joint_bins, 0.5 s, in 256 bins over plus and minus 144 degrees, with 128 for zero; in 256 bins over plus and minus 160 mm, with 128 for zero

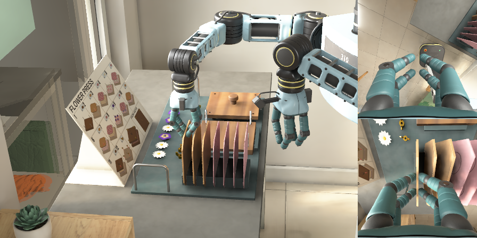R joints 93 28 -92 80 -87 90 76, 539 -122 172, 0 0 -100, -90 43 0, 0, tips 19 -7 131, 19 8 131, -19 8 131, -19 -8 131. L joints 114 66 -87 115 -70 108 -37, 392 261 316, 0 0 -100, 0 -100 0, 8, tips 19 12 131, 19 -12 131, -19 -12 131, -19 12 131. Torso joints 688. Base. Camera 931 1372 1028, -21 -86 -47, -96 27 -5

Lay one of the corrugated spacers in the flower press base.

135 136 132 134 133 137 127 0 128 128 128 128 128 128 128 128 128 128 128 128 128 128 128 128 128 128 128 17 128 128 128 128 128 128 128 128 128 128 128 128 128 128 128 128
